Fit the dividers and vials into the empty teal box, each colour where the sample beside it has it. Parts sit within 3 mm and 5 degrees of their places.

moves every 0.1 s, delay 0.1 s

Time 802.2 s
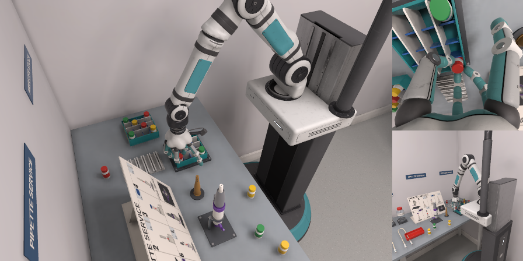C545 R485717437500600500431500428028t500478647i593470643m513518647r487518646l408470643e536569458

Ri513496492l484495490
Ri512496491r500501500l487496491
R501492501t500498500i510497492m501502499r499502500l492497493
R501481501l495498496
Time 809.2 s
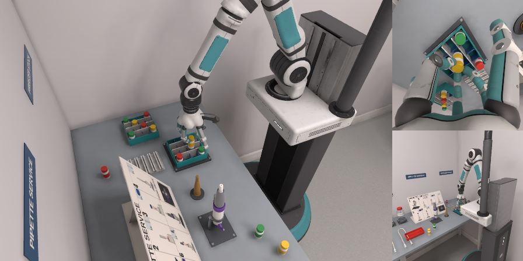C545 R496706451500600500407500464020t500483646i590471645m511515646r489515646l402468641e550558467

R500511501
R501513501
R501515501
R501516501
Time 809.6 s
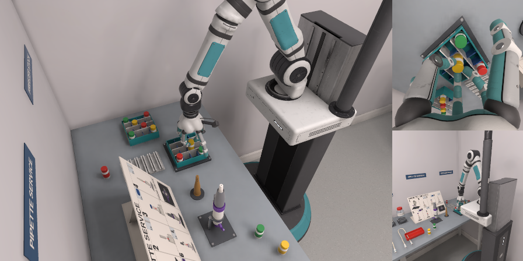C545 R496711451500600500407500464020t500483646i590471645m511515646r489515646l402468641e547560466

R501514501
R501508501
hold
hold
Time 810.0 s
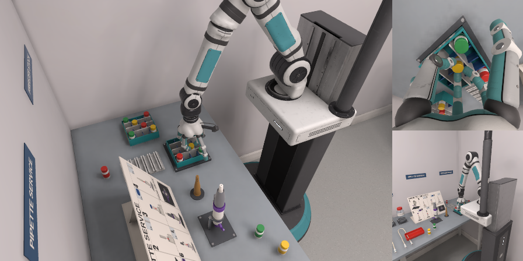C545 R496717451500600500407500464020t500483646i590471645m511515646r489515646l402468641e542563465

hold
hold
hold
Rt500506497m497496498r504495498
Rt500502499m499498499r501498499l499500500
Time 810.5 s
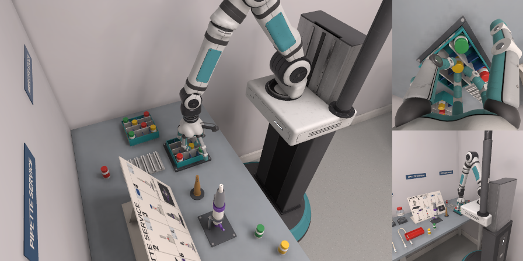C545 R496716451500600500407500464020t500482646i590471645m511515646r489515646l402468641e542563465

Rt500499500m500501500r500500499
Rr500501500
Rt500499500m500501500r500501500
Rm501501500r499501500l501500501
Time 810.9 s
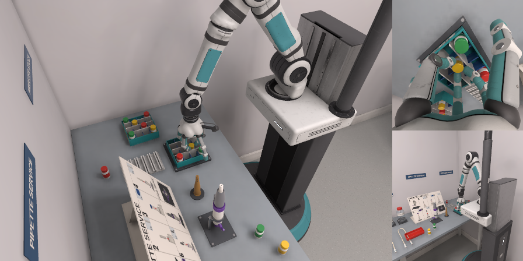C545 R496716451500600500407500464023t500481647i590471645m512516646r488516647l401468641e542563465

Rt500498500m501502500r499502500
Rl501500501
Rt500498500i508497496m501501500r499501500l495499497
Ri515495491l494498495
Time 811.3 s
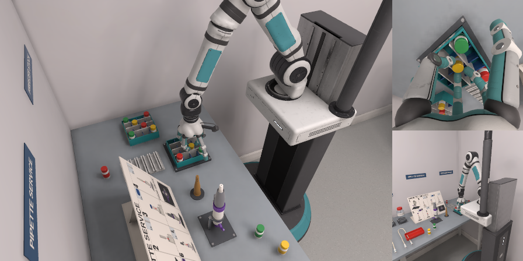C545 R496716451500600500407500464026t500479647i590471645m513518646r488517646l402468641e542563465

Ri517494489l489496491
Ri512496491l490497492
R501498501t500498500i509497493m501501500r499501500
R500489501i506498495m501502500r499502500l496499496
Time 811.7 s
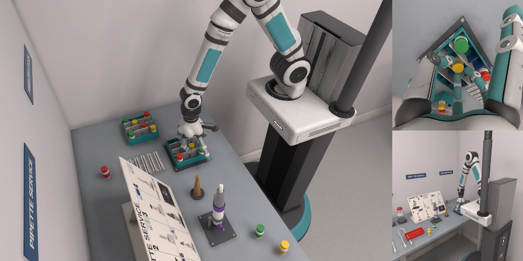C545 R496716451500600500407500464028t500478647i606466635m513518646r487518646l395466636e542563465

R499479500500500501500t500498500r499502500l496499497
R489475496497500510500
R476477492493500520500l497499497
R467481489491500526500l496499496
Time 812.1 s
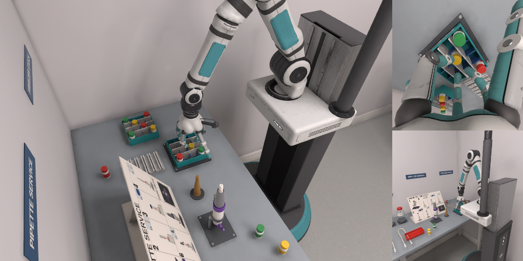C545 R492708450489599497407488464032t500476647i612464630m514520646r486519646l392465634e551558467

R461486486491500528500
R456489484492500527500l495498495
R451491482493499523500
R448492481495499515500l495498495
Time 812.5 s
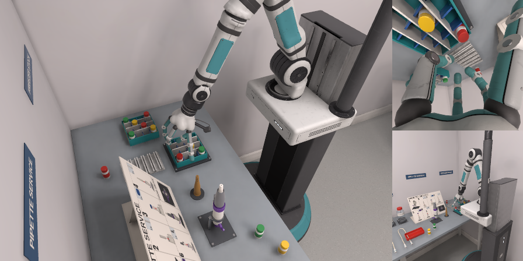C545 R473702444451586486420449468032t500476647i612464630m514520646r486520646l392465634e549559466

R446494480497499508500
R446496480
R447498480500500499500l498499498
R449499481502500494500
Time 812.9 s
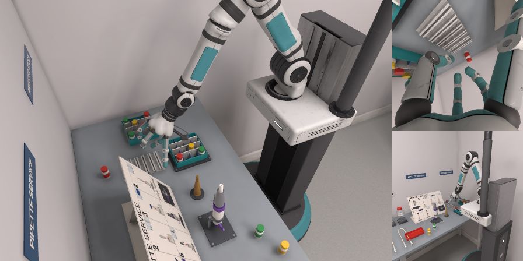C545 R451699436443580483426440469032t500476647i612464630m514520646r486520646l391465633e541564463

R451499483504499488500
R458498485505499485500
R466498488505500484500l496499496
R471498490506500484500
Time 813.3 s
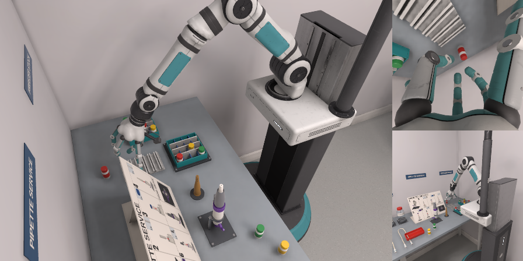C545 R430700428457589486418455465032t500476647i612464630m514520646r486520646l392465633e529575459

R474499491506500484500l497499498
R479500492504500486500l495499496
R483501494504500488500l496499496
R484501496504500489500
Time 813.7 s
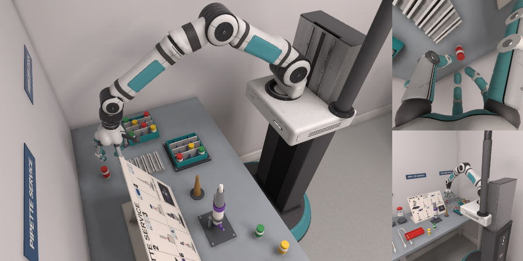C545 R419700424480598494410479463032t500476647i612464630m514520646r486520646l390464632e517590456

R485502495503500489500
R488507496503500491500
R491513497502499494500
R495512499501499497500
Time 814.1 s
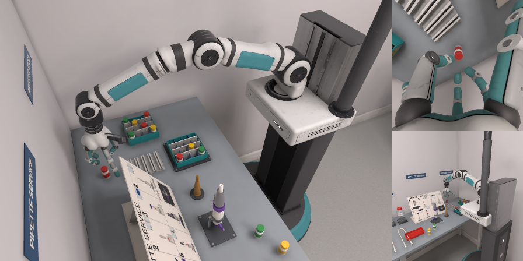C545 R412703422497600499407497462032t500476647i612464630m514520646r486520646l388464629e508610453

R499508501500500499500
R501503501
hold
hold
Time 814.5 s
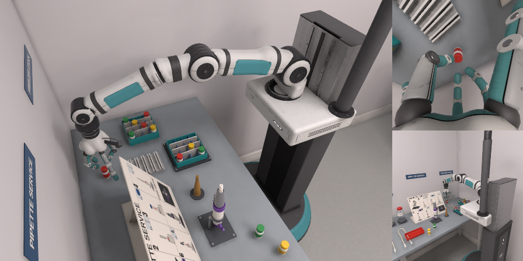C545 R411707422500600500408500462032t500476647i612464630m514520646r486520646l388464629e506618452

hold
hold
R500511501
R499523501
R500525501
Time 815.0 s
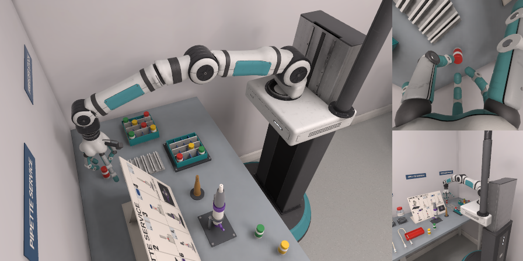C545 R411711422500600500408500462032t500476647i612464630m514520646r486520646l387464629e505620452

R500518500t500502500m499499500r501499500
R501509500t500505500m497496500r503496500
Rt500505500
Rt500505500m497496500r503496500
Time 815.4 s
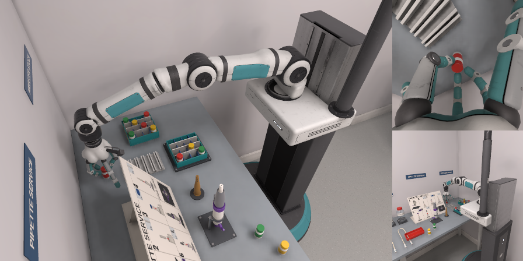C545 R410718422500600500408500462027t500479647i612464630m513518647r487518647l388464629e504626452

Rt500505500m497496500r503496500
Rt500501500m497496500r503496500
Rt500503498m499498498r501498498
Rt500507496i498501502m497496497r503496497l504501503
